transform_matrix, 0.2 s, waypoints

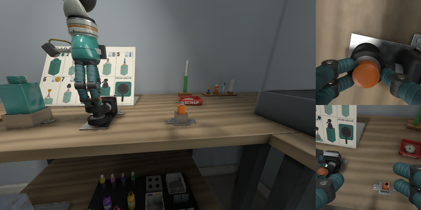R 408 101 297, 57 49 -65, 65 -76 0, 60, tips 0 -39 145, 12 38 146, -12 39 146. L 385 316 77, 1 1 -100, 77 64 1, 30, tips 0 23 144, 12 -24 146, -12 -24 146. Base. Head 24 17. Camera 180 38 148, 88 39 -29, 40 -91 0
right matrix: 0.497 0.651 0.573 0.408 0.425 -0.759 0.493 0.101 0.756 -0.002 -0.654 0.297; gripper: 0.060; thumb: 0.000 -0.039 0.145; index: 0.012 0.038 0.146; middle: -0.012 0.039 0.146
left matrix: -0.636 0.772 0.007 0.385 0.772 0.636 0.010 0.316 0.003 0.011 -1.000 0.077; gripper: 0.030; thumb: 0.000 0.023 0.144; index: 0.012 -0.024 0.146; middle: -0.012 -0.024 0.146
base: 0.000 0.000 0.000
head: 0.415 0.290

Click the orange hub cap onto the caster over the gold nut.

left matrix: -0.636 0.772 0.008 0.385 0.772 0.636 0.010 0.316 0.003 0.013 -1.000 0.095; gripper: 0.041; thumb: 0.000 0.030 0.145; index: 0.012 -0.029 0.147; middle: -0.012 -0.029 0.147
